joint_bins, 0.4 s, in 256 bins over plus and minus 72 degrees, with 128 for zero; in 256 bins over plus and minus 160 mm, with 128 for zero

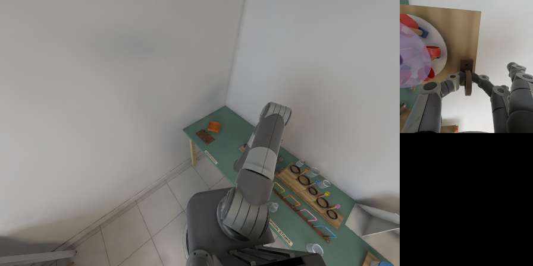R joints 36 73 3 124 150 144 128, 456 -404 234, 49 -87 8, -4 7 100, 7, tips 0 -14 174, 30 98 175, 0 16 178, -30 95 175. Torso joints 915. Base. Camera 15 145 998, 61 -9 -79, -14 -99 0

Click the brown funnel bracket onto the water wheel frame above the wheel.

131 128 129 125 128 124 128 0 128 128 128 128 128 128 128 128 128 128 128 128 128 128 128 128
